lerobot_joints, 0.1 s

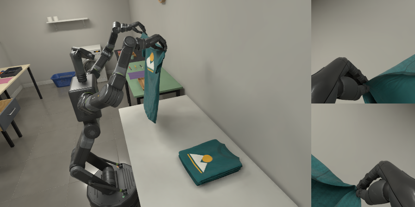R joints 134 53 -84 95 -111 61 -137, 522 -238 1551, 73 11 -67, 67 10 74, 0, tips 16 37 125, 21 50 126, 8 49 126, -11 42 119, -28 49 109. L joints 122 50 -63 89 68 -68 32, 518 248 1577, 73 -15 -67, -66 13 -74, 0, tips 15 -41 125, 22 -51 126, 4 -49 126, -12 -47 122, -28 -49 109. Torso joints 386. Base. Camera 175 -1308 1817, 21 84 -50, 96 -28 -7
{"right_j1.pos": 134.1, "right_j2.pos": 52.6, "right_j3.pos": -83.7, "right_j4.pos": 94.6, "right_j5.pos": -111.1, "right_j6.pos": 60.5, "right_j7.pos": -137.4, "right_grip.pos": 0, "right_thumb_x.pos": 15.7, "right_thumb_y.pos": 37.3, "right_thumb_z.pos": 125.4, "right_index_x.pos": 21.4, "right_index_y.pos": 49.8, "right_index_z.pos": 125.5, "right_middle_x.pos": 7.9, "right_middle_y.pos": 48.6, "right_middle_z.pos": 125.6, "right_ring_x.pos": -11.3, "right_ring_y.pos": 42.4, "right_ring_z.pos": 119.1, "right_little_x.pos": -28.0, "right_little_y.pos": 48.7, "right_little_z.pos": 109.1, "left_j1.pos": 122.3, "left_j2.pos": 49.6, "left_j3.pos": -62.6, "left_j4.pos": 89.0, "left_j5.pos": 68.3, "left_j6.pos": -67.8, "left_j7.pos": 31.6, "left_grip.pos": 0, "left_thumb_x.pos": 14.9, "left_thumb_y.pos": -40.6, "left_thumb_z.pos": 124.9, "left_index_x.pos": 21.6, "left_index_y.pos": -50.9, "left_index_z.pos": 125.9, "left_middle_x.pos": 3.9, "left_middle_y.pos": -49.3, "left_middle_z.pos": 125.9, "left_ring_x.pos": -12.4, "left_ring_y.pos": -46.5, "left_ring_z.pos": 121.9, "left_little_x.pos": -27.6, "left_little_y.pos": -49.2, "left_little_z.pos": 109.2, "t1.pos": 385.8, "forward.pos": 0.0, "left.pos": 0.0, "turn_left.pos": 0.0}

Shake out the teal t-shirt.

{"right_j1.pos": 134.1, "right_j2.pos": 52.7, "right_j3.pos": -83.6, "right_j4.pos": 94.7, "right_j5.pos": -111.0, "right_j6.pos": 60.6, "right_j7.pos": -137.4, "right_grip.pos": 0, "right_thumb_x.pos": 20.1, "right_thumb_y.pos": 79.0, "right_thumb_z.pos": 102.3, "right_index_x.pos": 18.4, "right_index_y.pos": 26.5, "right_index_z.pos": 113.7, "right_middle_x.pos": 4.7, "right_middle_y.pos": 37.3, "right_middle_z.pos": 119.3, "right_ring_x.pos": -11.3, "right_ring_y.pos": 42.3, "right_ring_z.pos": 119.1, "right_little_x.pos": -27.9, "right_little_y.pos": 49.1, "right_little_z.pos": 109.0, "left_j1.pos": 122.4, "left_j2.pos": 49.6, "left_j3.pos": -62.6, "left_j4.pos": 89.1, "left_j5.pos": 68.3, "left_j6.pos": -67.9, "left_j7.pos": 31.6, "left_grip.pos": 0, "left_thumb_x.pos": 20.1, "left_thumb_y.pos": -80.5, "left_thumb_z.pos": 102.3, "left_index_x.pos": 18.4, "left_index_y.pos": -26.8, "left_index_z.pos": 113.8, "left_middle_x.pos": 5.1, "left_middle_y.pos": -37.0, "left_middle_z.pos": 119.3, "left_ring_x.pos": -12.4, "left_ring_y.pos": -46.5, "left_ring_z.pos": 121.9, "left_little_x.pos": -27.5, "left_little_y.pos": -49.7, "left_little_z.pos": 109.2, "t1.pos": 385.8, "forward.pos": 46.6, "left.pos": 9.6, "turn_left.pos": -0.1}
